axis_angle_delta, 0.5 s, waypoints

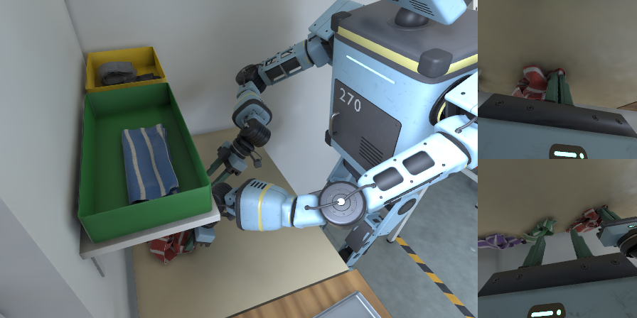R 496 -137 892, 71 -1 -71, 1 100 0, 50. L 621 18 797, 45 -6 -89, 14 99 0, 2. Base. Camera 669 521 1553, -29 -71 -65, -93 36 1

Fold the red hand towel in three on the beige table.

right position: 0.0 0.0 0.0
left position: -0.7 0.5 0.8; rotation: -0.23 0.73 0.64 0.5; gripper: 0.0
base: 0.0 0.0 0.0
